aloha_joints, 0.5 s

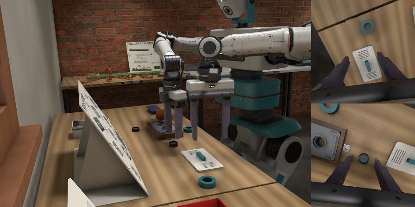R joints 98 -6 -107 68 -75 77 -109, 464 82 54, -1 -1 -100, 0 100 -1, 64. L joints 108 57 -107 97 -80 87 -73, 472 321 118, -1 -1 -100, 93 -37 0, 78. Torso joints 316. Base. Camera 965 995 416, -42 -88 -23, -90 44 -4
[1.880, 1.002, -1.871, 1.699, -1.403, 1.516, -1.278, 0.61, 1.714, -0.112, -1.875, 1.187, -1.309, 1.340, -1.897, 0.50, 0.316, 0.000, 0.000, 0.000]

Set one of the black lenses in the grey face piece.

[1.761, 0.950, -1.932, 1.410, -1.426, 1.392, -1.185, 0.61, 1.703, -0.117, -1.881, 1.180, -1.321, 1.325, -1.896, 0.50, 0.317, 0.000, 0.000, 0.000]
